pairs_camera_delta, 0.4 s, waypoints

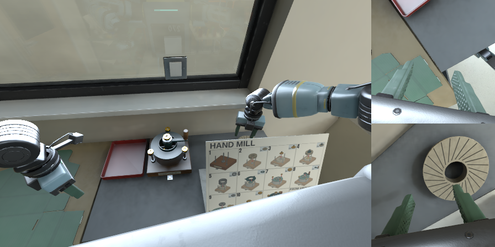R 284 56 708, 1 72 69, 95 21 -23, 60. L -332 184 430, 0 70 71, 76 47 -46, 60. Base. Head -12 45. Camera 1435, 0 -71 -71

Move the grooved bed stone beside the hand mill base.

R: position x=+5 y=+21 z=+30 rotation rx=+0.5 ry=+1.1 rz=+1.1 | L: position x=+0 y=+0 z=+0 | base forward=+0 left=+0 turn_left=+0.0 | head pan=+0.1 tilt=+0.0
